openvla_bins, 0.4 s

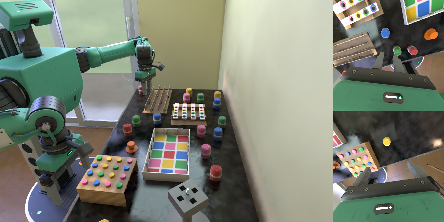R -252 188 566, 3 86 51, -27 50 -82, 110. L -104 -105 1120, 3 86 51, -58 43 -69, 28. Base. Camera 684, -4 -86 -51

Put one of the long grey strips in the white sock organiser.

128 128 128 128 128 128 255 147 115 201 130 191 164 53 128 128 128
